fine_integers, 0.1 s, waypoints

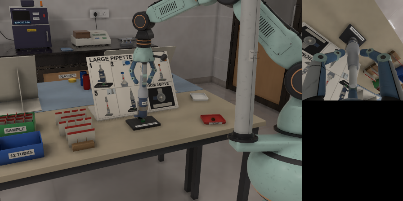R 301 501 196, 1 1 -100, -56 83 1, 44, tips 0 -30 146, 26 15 146, -26 15 146. Base. Camera -902 531 555, 94 -5 -35, -5 -100 1
30104,50055,19595,-9202,29941,148,4369,0,-2975,14645,2578,1470,14625,-2591,1533,14637,0,0,0

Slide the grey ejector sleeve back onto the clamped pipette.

30104,50055,25595,-9150,30008,60,6931,0,-4260,14694,3767,2097,14707,-3681,2173,14719,57,-19,0
